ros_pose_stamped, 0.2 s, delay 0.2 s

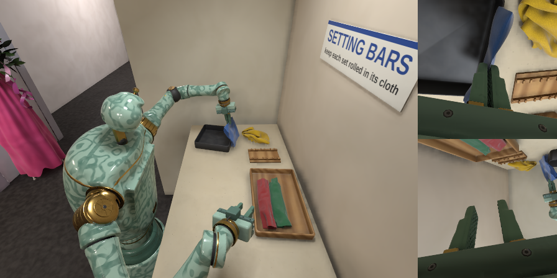R 562 -187 213, 47 81 -35, -88 45 -15, 29. L 527 492 141, 19 -4 -98, 96 -21 19, 3. Base. Camera 496 -610 786, -7 82 -57, 100 5 -5
right_pose: {position: {x: 0.5623, y: -0.1866, z: 0.2133}, orientation: {x: -0.468, y: 0.676, z: 0.242, w: 0.516}}
right_gripper: {position: 0.0288}
left_pose: {position: {x: 0.5273, y: 0.4917, z: 0.1411}, orientation: {x: 0.775, y: 0.625, z: 0.059, w: 0.075}}
left_gripper: {position: 0.0032}
base: {forward: 0.0000, left: 0.0000, turn_left: 0.000}

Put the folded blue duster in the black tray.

right_pose: {position: {x: 0.5625, y: -0.1867, z: 0.2132}, orientation: {x: -0.467, y: 0.676, z: 0.242, w: 0.516}}
left_pose: {position: {x: 0.4926, y: 0.4992, z: 0.1197}, orientation: {x: 0.771, y: 0.621, z: 0.087, w: 0.113}}
left_gripper: {position: 0.0016}
base: {forward: 0.0001, left: 0.0000, turn_left: 0.000}
